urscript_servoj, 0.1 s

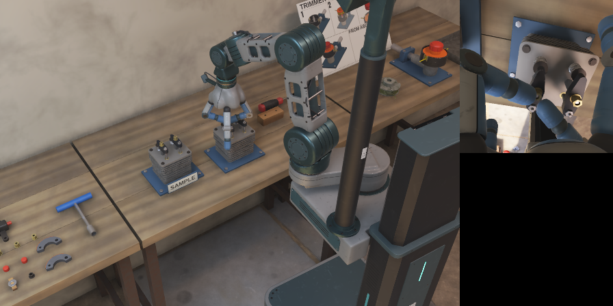R joints -69 53 5 117 0 57 135, 427 245 952, 0 0 -100, -49 -87 0, 8, tips 0 -14 127, 99 0 155, 0 13 128, -98 0 156. Torso joints 568. Base. Camera -764 876 2018, 66 -35 -66, -49 -87 -2
servoj([-1.2103, 0.9309, 0.0934, 2.0440, -0.0047, 1.0024, 2.3611])
rq_move(243)
set_thumb([0.000, -0.014, 0.127])
set_index([0.099, 0.000, 0.155])
set_middle([0.000, 0.013, 0.128])
set_ring([-0.098, 0.000, 0.156])
set_torso([0.568])
set_base([0.000, 0.000, 0.0000])

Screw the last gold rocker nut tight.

servoj([-1.2061, 0.9251, 0.0693, 2.0208, -0.0052, 1.0494, 2.3643])
rq_move(233)
set_thumb([0.000, -0.016, 0.127])
set_index([0.112, 0.000, 0.148])
set_middle([0.000, 0.016, 0.128])
set_ring([-0.113, 0.000, 0.147])
set_base([0.000, 0.000, -0.0002])
